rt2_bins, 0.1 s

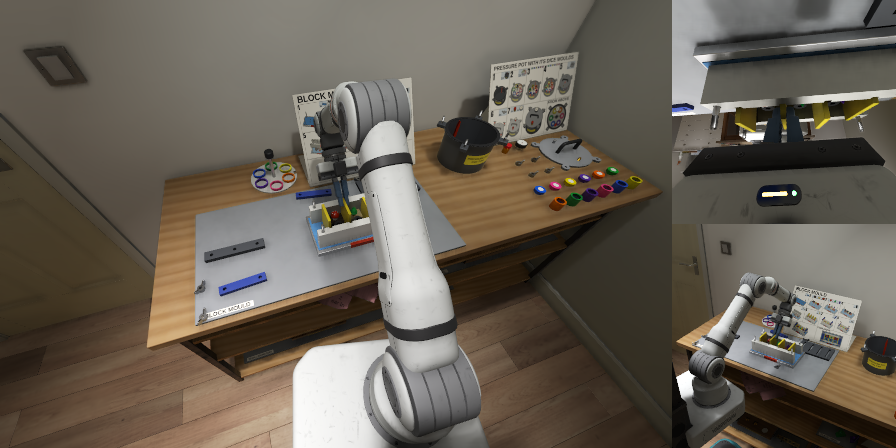R 548 64 103, -66 -13 -74, 21 -98 -1, 7. Base. Camera 0 142 678, 63 -6 -77, -10 -99 0

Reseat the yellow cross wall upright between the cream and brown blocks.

0 128 128 134 128 128 128 255 128 128 128
